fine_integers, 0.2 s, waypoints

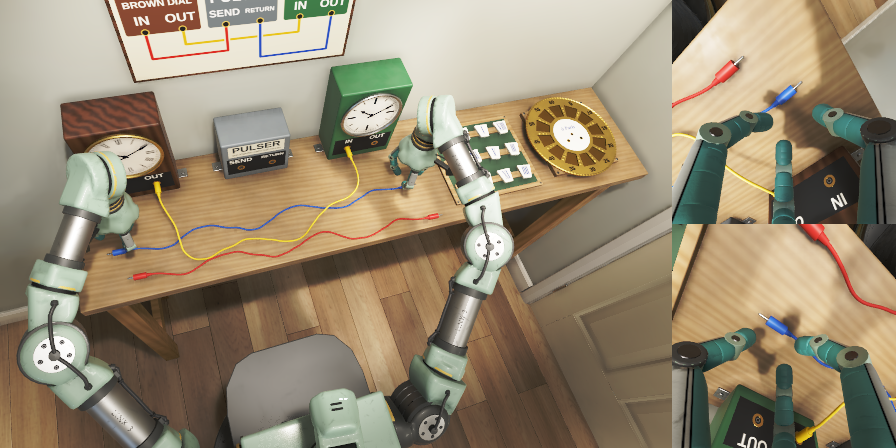R 561 -382 55, 0 -2 -100, -12 99 -2, 38, tips 0 -39 147, 18 10 147, -18 11 147. L 560 284 64, 2 10 -100, 16 98 10, 38, tips 0 40 147, 18 -11 147, -18 -10 146. Base. Camera 87 99 995, 37 -26 -89, -30 -94 14
56089,-38153,5520,-1821,31350,-288,3780,0,-3922,14651,1805,1014,14658,-1789,1057,14668,55950,28444,6444,2600,31121,1516,3806,0,3965,14659,1798,-1056,14650,-1776,-1041,14643,0,0,0

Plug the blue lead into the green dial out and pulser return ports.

55838,-38791,4993,-588,31375,686,3837,0,-3961,14715,1836,1021,14670,-1817,1055,14703,55397,29369,5536,421,31405,-233,3804,0,3877,14689,1783,-1096,14640,-1783,-1030,14632,7,0,0
